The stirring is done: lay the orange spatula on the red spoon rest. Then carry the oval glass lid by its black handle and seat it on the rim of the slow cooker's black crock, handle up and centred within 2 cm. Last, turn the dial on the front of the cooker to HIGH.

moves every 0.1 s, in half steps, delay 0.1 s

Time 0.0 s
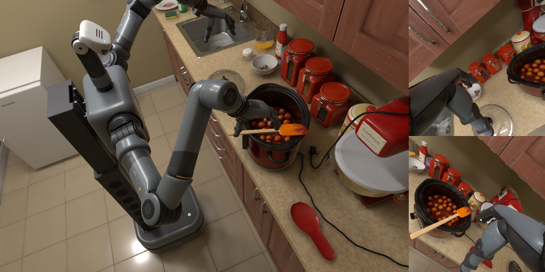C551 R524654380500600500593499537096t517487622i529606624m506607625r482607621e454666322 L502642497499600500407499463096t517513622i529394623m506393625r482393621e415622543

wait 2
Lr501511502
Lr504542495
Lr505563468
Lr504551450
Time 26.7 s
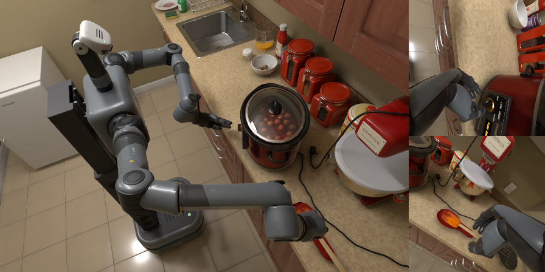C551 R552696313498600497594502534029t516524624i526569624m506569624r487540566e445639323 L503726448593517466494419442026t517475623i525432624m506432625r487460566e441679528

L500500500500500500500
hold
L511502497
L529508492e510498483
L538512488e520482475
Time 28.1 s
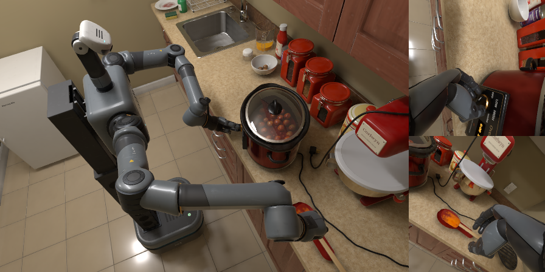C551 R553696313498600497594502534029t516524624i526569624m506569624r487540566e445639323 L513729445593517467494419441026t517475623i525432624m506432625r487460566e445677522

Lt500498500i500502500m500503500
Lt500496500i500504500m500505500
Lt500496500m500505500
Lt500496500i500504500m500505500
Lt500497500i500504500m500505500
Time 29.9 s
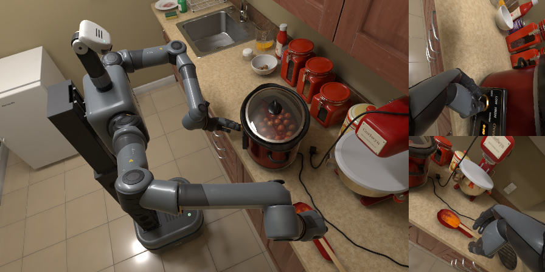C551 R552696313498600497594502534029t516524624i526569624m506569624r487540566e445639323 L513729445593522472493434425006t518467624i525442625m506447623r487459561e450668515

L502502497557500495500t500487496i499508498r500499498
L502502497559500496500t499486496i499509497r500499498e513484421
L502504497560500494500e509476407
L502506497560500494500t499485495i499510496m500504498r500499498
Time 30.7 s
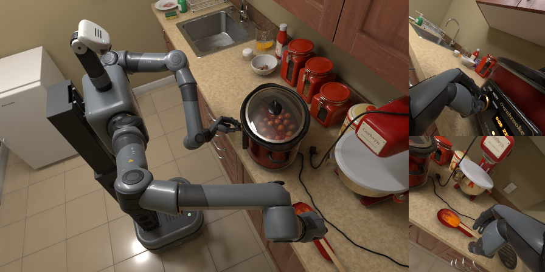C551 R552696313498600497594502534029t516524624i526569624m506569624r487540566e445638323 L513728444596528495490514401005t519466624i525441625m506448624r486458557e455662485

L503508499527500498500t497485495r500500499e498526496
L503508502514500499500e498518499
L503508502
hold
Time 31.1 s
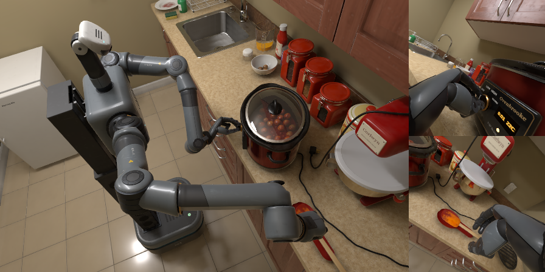C551 R552696313498600497594502534029t516524624i526569624m506569624r487540566e445639323 L513728444596527500491531405004t519465623i525441625m506448624r486458557e454667483

hold
hold
L502506501511500502500t498479492i499515494m500506497e499508502
L502504501521500501500t498477490i499516493m500508496
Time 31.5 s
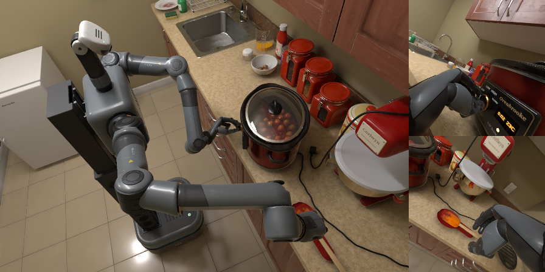C551 R552696313498600497594502534029t516524624i526569624m506569624r487540566e445639323 L513728444596527500491532406004t518465623i525441625m506448624r486458556e454667483

L502504501524500498500t498476490
L502506501524500498500
L501506503516500500500
hold
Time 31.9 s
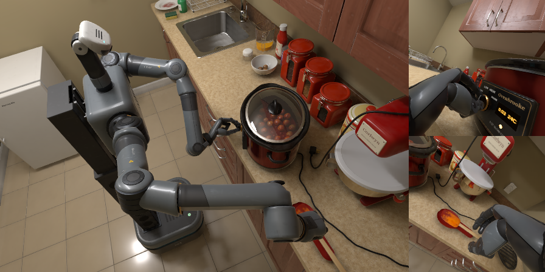C551 R552696313498600497594502534029t516524624i526569624m506569624r487540566e445639323 L513728444597525505492548413004t517465623i525441625m506448624r486458556e454668479

hold
hold
Lt499488496i499508497m500504498
Lt501500500i500499500m500501500
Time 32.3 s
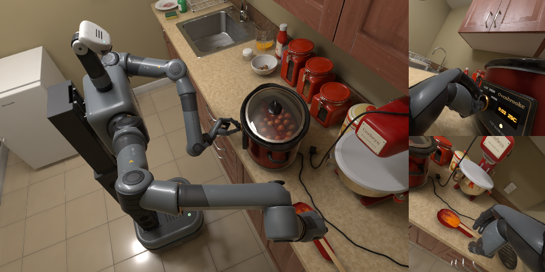C551 R552696313498600497594502534029t516524624i526569624m506569624r487540566e445639323 L513728444597525505492548413004t517465623i525441625m506448624r486458556e454668478

Lt500501500m500499500
Lt499502500i500498500m500498500
Lt499502500i500498500m500498500
Lt499502500i500497500m500497500
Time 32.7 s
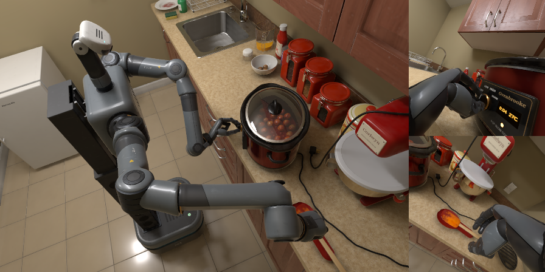C551 R552696313498600497594502534029t516524624i526569624m506569624r487540566e445639323 L513728444597526505492548413009t518468624i525439625m506446624r486458556e453668479

Lt499508500i501492500m500488500r500501504
Lt499510499i501492500m500486500r500502506
Lt499507500i500495500r500502507
Lt500501500r500501505
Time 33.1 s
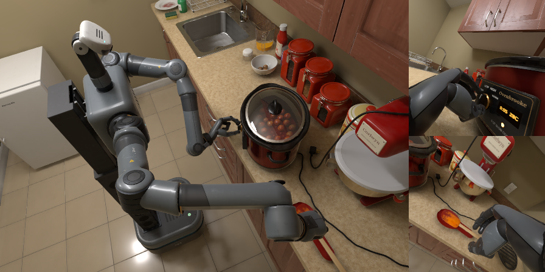C551 R553696313498600497594502534029t516524624i526569624m506569624r487540566e445639323 L513728444596526505492548413027t517476623i525432625m506434624r487459561e454668479

Lr500500504
hold
Lr500500502
hold
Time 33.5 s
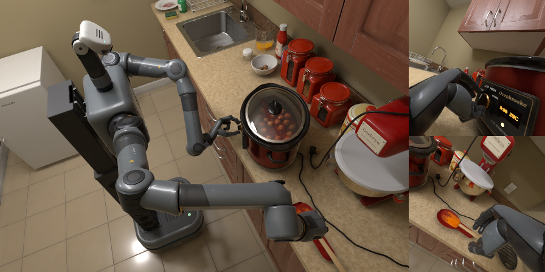C551 R553696313498600497594502534029t516524624i526569624m506569624r487540566e445639323 L513728444596526505492548413028t517476624i526431625m506431624r487460566e453668479

hold
hold
hold
L501500498
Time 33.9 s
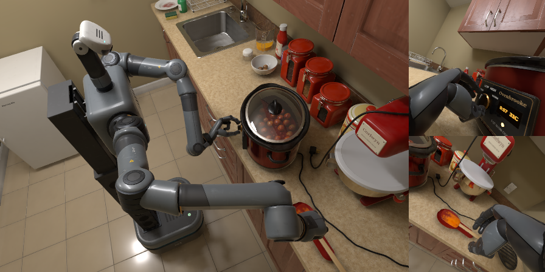C551 R553696313498600497594502534029t516524624i526569624m506569624r487540566e445639323 L513728444596526505492548413028t517476624i526431625m506431624r487460567e454668479

hold
hold
hold
L500498500483500501500t500495500i500505500m500504500
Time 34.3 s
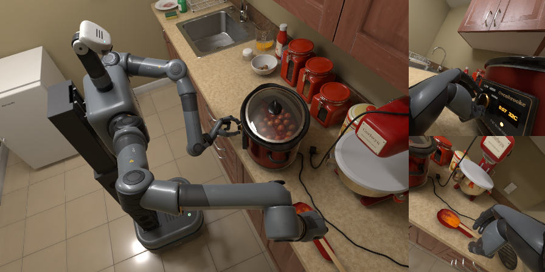C551 R552696313498600497594502534029t516524624i526569624m506569624r487540566e445639323 L513728444596526505492548413028t517476624i526431625m506431624r487460567e453668478

L500494500466500503500
L499494502457500505500t500498500i500501500m500501500
L498496503457502505500t500493498i500504499m500503499r500500499
L501498503475502503500t500499500i500501500m500502500r500500501
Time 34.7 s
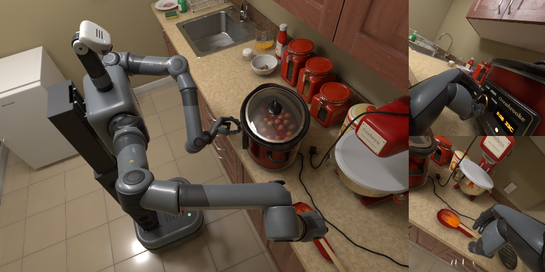C551 R552696313498600497594502534029t516524624i526569624m506569624r487540566e445639323 L513728444596529497491521403020t517471623i525435625m506434624r487460567e454667486

L500500500493500500500t500495499i500504499m500502499r500500499
Lt501489497i500506498m500505498r500500497
L500500500500500500500t500502501i500499501m500500501r500499500
Li500497501m500500501r500500501
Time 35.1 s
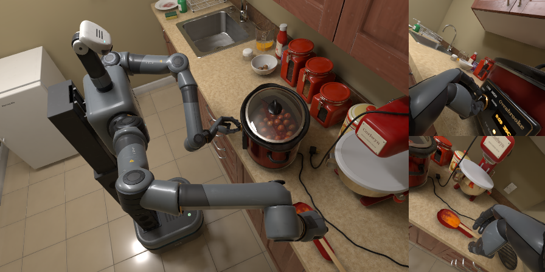C551 R553696313498600497594502534029t516524624i526569624m506569624r487540566e445639323 L513728444596529496491518402010t517465622i525439624m506438623r487460565e454667487

Lm500502502
Lm500504500
Lt500501500m500505500
Lm500505500
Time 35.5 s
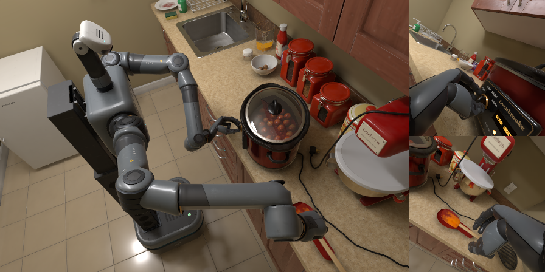C551 R553696313498600497594503534029t516524624i526569624m506569624r487540566e445639323 L513728444596529496490517402016t517470624i525436625m506440624r487460566e454667487

Lm500505500
Lm500505500
Lt500495499i500502500m500501499
Lt501488497i500505499m500504497r500500498
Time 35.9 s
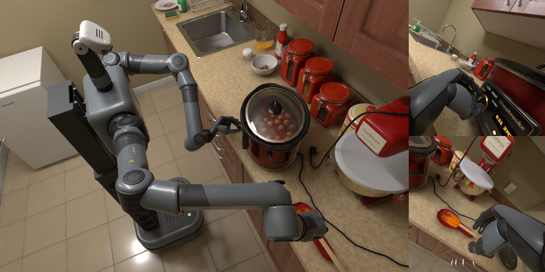C551 R552696313498600497594502534029t516524624i526569624m506569624r487540566e445639323 L513728444596529496491518402014t517471624i525436625m506444625r487460566e454667487

Lt502482495i499508498m500507496r500500497
Lt502484495i499507498m500508496
Lt502485495i499507498m500509496r500500497
Lt502485495i499508498m500509496r500500497
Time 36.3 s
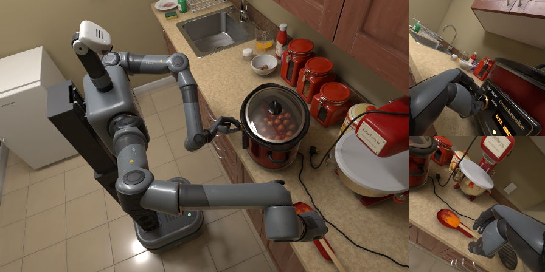C551 R552696313498600497594502534029t516524624i526569624m506569624r487540566e445639323 L513728444596529496491518402007t517465623i525439624m506445624r487460564e454667487

L500500500510500499500i499508497
L500500500520500498500t501485495r500500497e498510492
L501500498522500499500
L500500500517500499500
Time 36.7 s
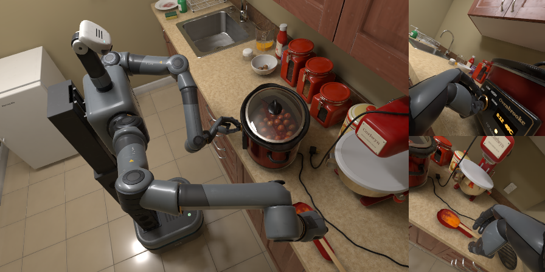C551 R552696313498600497594502534029t516524624i526569624m506569624r487540566e445639323 L513728444596528499491527404006t517465623i525440624m506446624r487460560e454668486

L500500500510502499500r500499498
hold
hold
L500500500500500500500r500499499
L500500500503500499500
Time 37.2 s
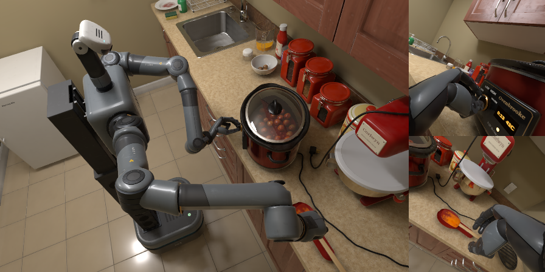C551 R552696313498600497594502534029t516524624i526569624m506569624r487540566e445639323 L513728444596528500491533406005t517465623i525440624m506446624r487459558e454668484

L500502500513500498500
L500502500522500499500
L498502499524500498500e497490466
L500500500522500499500e497484463
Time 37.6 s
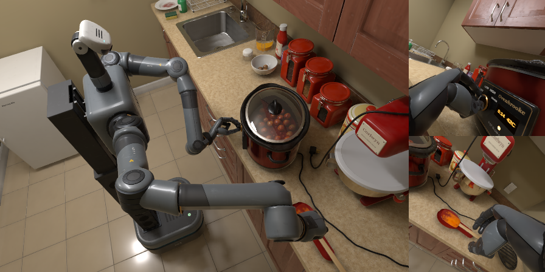C551 R552696313498600497594502534029t516524624i526569624m506569624r487540566e445639323 L513728444596526503491541409005t518465623i525440624m506446624r487458557e454669481

L499500502512500500500
Lt500484494m500508496r500499499
hold
hold
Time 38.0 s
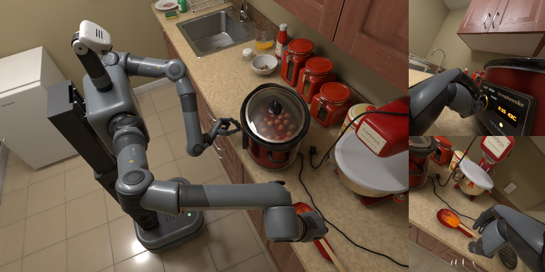C551 R552696313498600497594502534029t516524624i526569624m506569624r487540566e445639323 L513728443597525506492550414005t518465623i525441623m506446624r486458557e453667476

Lt500492497i500503499m500504498
Lt500501500i500499500m500500499r500501501
Lm500499500
Lt500501500i500498500m500498500
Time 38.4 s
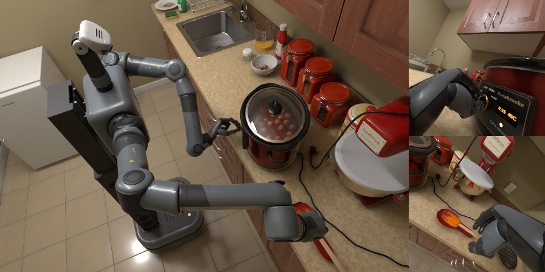C551 R552696313498600497594502534029t516524624i526569624m506569624r487540566e445639323 L513728443597525506492550414006t518466623i525441623m506446624r486457556e453667477

Lt500501500i500497500m500498500
Lt500502500i500497500m500497500
Lt499509500i501491501m500488500r500501503
Lt499510500m500488500r500501505
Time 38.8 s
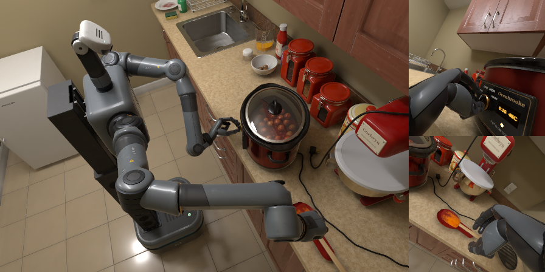C551 R553696313498600497594502534029t516524624i526569624m506569624r487540566e445639323 L513728444597525506492550414011t518468623i525438623m506443624r487458557e453667477

Lt499506500i500495501r500501505
Lr500501506
L490498501490500501500t500499500e501490498
L470494503475500503500r500500503e504476509
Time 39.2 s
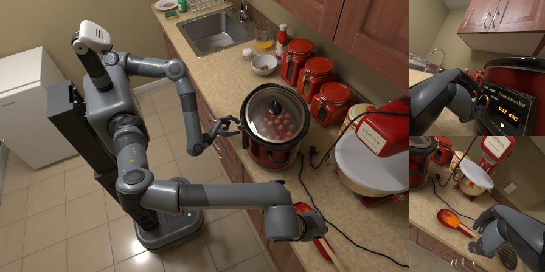C551 R553696313498600497594502534029t516524624i526569624m506569624r487540566e445639323 L513728444597525506492550414029t517476623i526431624m506432624r487459563e453667477

L455488505460500504500r500500502e506474529
Re498500499 L448482508453500504500e506470541
Re498506499 L449480511451500503500e504460535
L456476511453500504500e502452532
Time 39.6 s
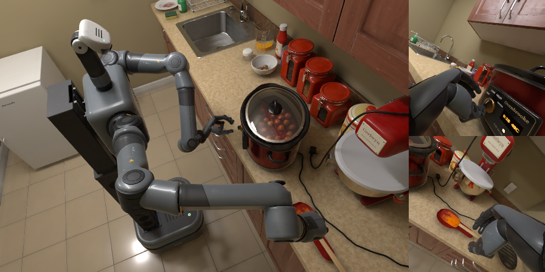C551 R552696313498600497594502534029t516524624i526569624m506569624r487540566e445639323 L504726444596529498490525404028t517475623i526431625m506431624r487460567e454661482

L463476510456500506500e498446529
L467480508462500505500e496454521
L473484507468500502500e496462518
L480486506475498503500e495466509
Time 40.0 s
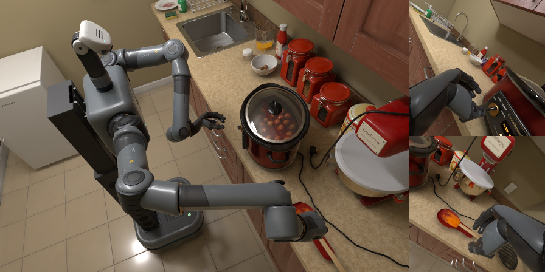C551 R552697313498600497594503534029t516524624i526569624m506569624r487540566e445639323 L494720446595529487490489401028t517475623i526431625m506431624r487460567e454648489

L487492506485498502500e496472507
L495496501493500500500e498488503
Le499496497
L500500500
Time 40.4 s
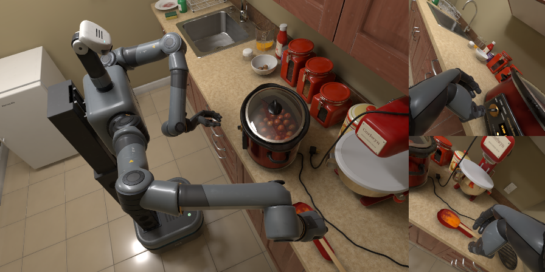C551 R552696313498600497594503534029t516524624i526569624m506569624r487540566e445639323 L492719447595528484490479403028t517475623i526431625m506431624r487460567e454645490

hold
hold
hold
hold
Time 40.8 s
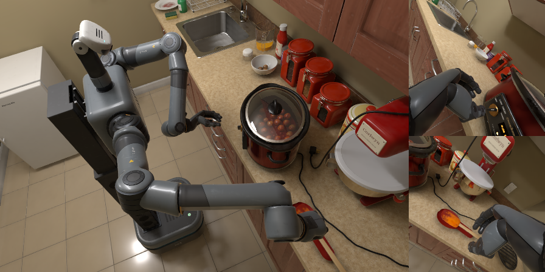C551 R552696313498600497594502534029t516524624i526569624m506569624r487540566e445639323 L492719447595528484490478403028t517475623i526431625m506431624r487460567e454644490

hold
hold
hold
hold
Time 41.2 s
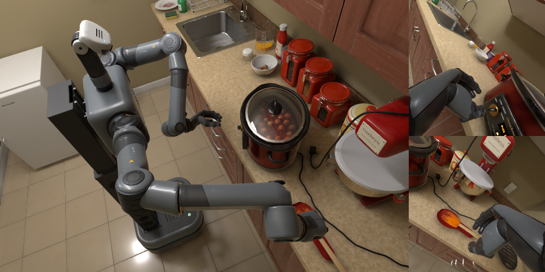C551 R552696313498600497594502534029t516524624i526569624m506569624r487540566e445639323 L492719447595528484490479403028t517475623i526431625m506431624r487460567e454644490

hold
hold
L500500500
hold
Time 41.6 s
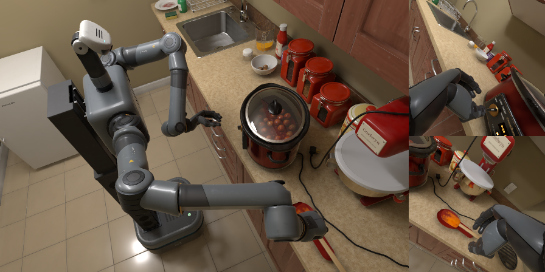C551 R552696313498600497594502534029t516524624i526569624m506569624r487540566e445639323 L492719447595528485490479403028t517475623i526431625m506431624r487460567e454644490

hold
hold
hold
hold
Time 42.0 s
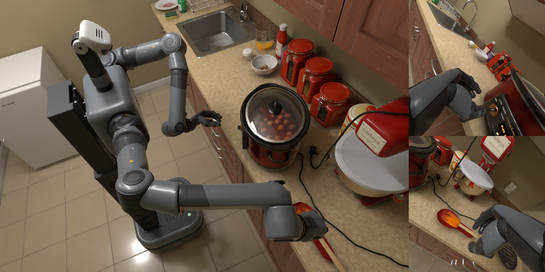C551 R552696313498600497594502534029t516524624i526569624m506569624r487540566e445639323 L492719447595528485490479403028t517475623i526431625m506431624r487460567e454644490

done
